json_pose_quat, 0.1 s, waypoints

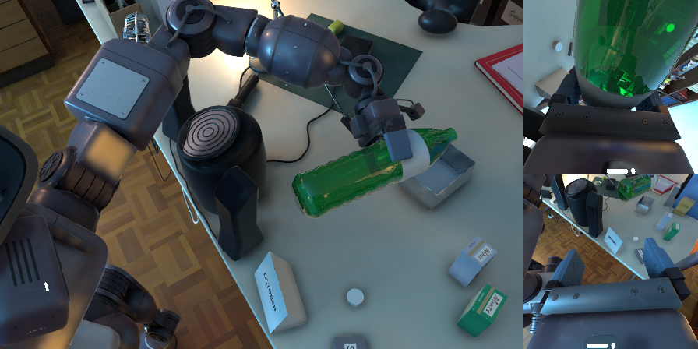R 533 -72 350, 8 95 -30, 97 -1 23, 94. L 756 436 228, 44 -84 -32, 31 -19 93, 78. Camera 714 -82 946, -21 51 -83, 96 26 -8
{"right": {"position": [0.533, -0.072, 0.350], "rotation": [0.343, -0.524, -0.613, -0.482], "gripper": 0.094}, "left": {"position": [0.756, 0.436, 0.228], "rotation": [0.576, 0.767, 0.269, 0.086], "gripper": 0.078}}

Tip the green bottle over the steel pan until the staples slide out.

{"left": {"position": [0.763, 0.449, 0.221], "rotation": [0.566, 0.733, 0.373, -0.061], "gripper": 0.075}}
